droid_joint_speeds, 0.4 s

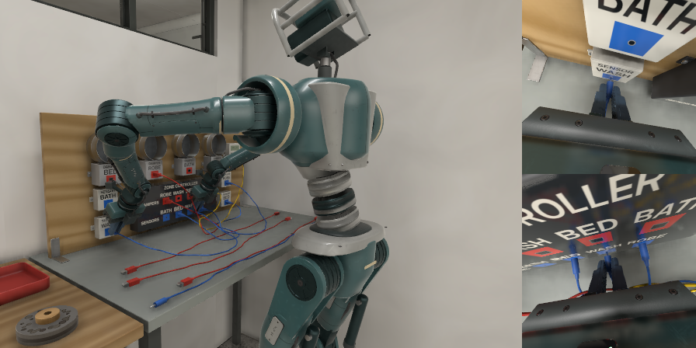R joints 83 1 -119 61 -117 44 -109, 616 24 865, 53 11 -84, 19 -98 -1, 11. L joints 85 55 -121 90 -143 38 -96, 569 365 860, 60 12 -79, 19 -98 0, 11. Torso joints 453. Base. Camera -494 762 1188, 70 -70 -13, -71 -71 2

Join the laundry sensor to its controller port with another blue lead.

[-0.08, -0.11, 0.02, -0.29, 0.09, -0.06, -0.18, 1.00, -0.04, -0.10, 0.02, -0.20, 0.06, -0.09, -0.04, 1.00, 0.000, -0.001, 0.000, 0.000]
